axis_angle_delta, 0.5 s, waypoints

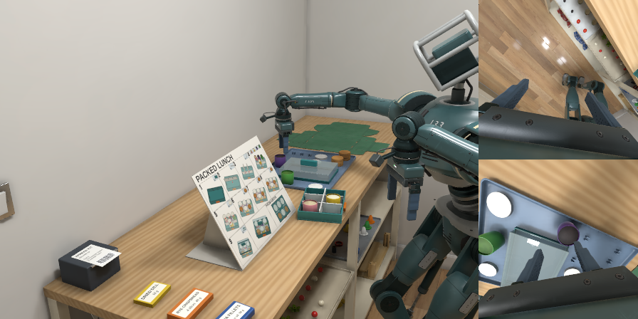R 471 -551 97, -2 0 -100, 7 -100 0, 60. L 337 327 221, 0 0 -100, 0 -100 0, 110. Base. Camera 841 1389 751, -8 -94 -34, -99 10 -3

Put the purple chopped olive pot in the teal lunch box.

right position: 0.6 -2.1 -0.8; rotation: 0.55 -0.78 0.31 0.6
left position: 0.0 0.0 0.0; rotation: 0.91 0.36 0.19 0.3
base: 0.0 0.0 0.0
